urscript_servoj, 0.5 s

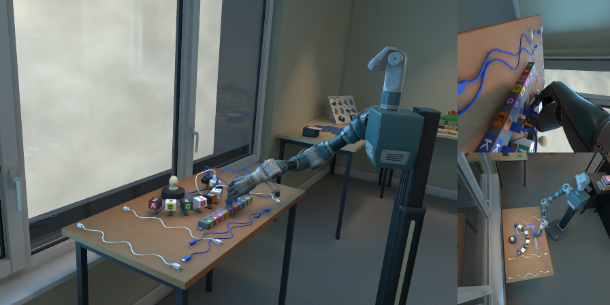R joints 45 16 -63 83 6 -47 -10, 665 57 68, 67 -29 -69, 43 90 4, 4, tips 15 33 125, 15 60 126, 7 45 63, -10 43 55, -22 42 51. Torso joints 733. Base. Camera 513 1655 714, 10 -96 -26, -99 -12 7
servoj([0.7846, 0.2735, -1.1042, 1.4431, 0.1049, -0.8240, -0.1771])
rq_move(244)
set_thumb([0.015, 0.033, 0.125])
set_index([0.015, 0.060, 0.126])
set_middle([0.007, 0.045, 0.063])
set_ring([-0.010, 0.043, 0.055])
set_little([-0.022, 0.042, 0.051])
set_torso([0.733])
set_base([0.000, 0.000, 0.0000])

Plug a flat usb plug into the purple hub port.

servoj([0.7381, 0.2691, -1.0719, 1.4475, 0.0191, -0.7807, -0.1122])
rq_move(255)
set_thumb([0.016, 0.047, 0.121])
set_index([0.017, 0.046, 0.121])
set_little([-0.021, 0.041, 0.051])
set_base([0.000, 0.000, -0.0002])
